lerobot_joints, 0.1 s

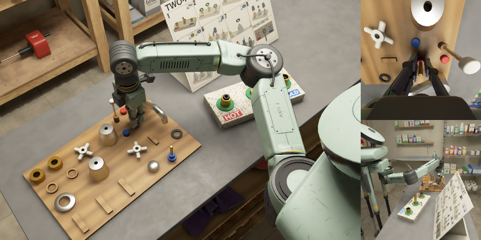R joints 47 105 -80 96 106 -98 -32, 736 23 43, 0 0 -100, 99 -13 0, 16. Torso joints 581. Base. Camera 172 435 943, 40 -44 -80, -75 -66 -1
{"j1.pos": 47.2, "j2.pos": 104.9, "j3.pos": -80.1, "j4.pos": 95.7, "j5.pos": 106.0, "j6.pos": -98.3, "j7.pos": -31.5, "grip.pos": 13, "t1.pos": 581.0, "forward.pos": 0.0, "left.pos": 0.0, "turn_left.pos": 0.0}

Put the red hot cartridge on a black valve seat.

{"j1.pos": 47.0, "j2.pos": 105.5, "j3.pos": -79.3, "j4.pos": 95.0, "j5.pos": 106.6, "j6.pos": -99.2, "j7.pos": -31.7, "grip.pos": 7, "t1.pos": 580.9, "forward.pos": -0.1, "left.pos": -0.1, "turn_left.pos": 0.0}
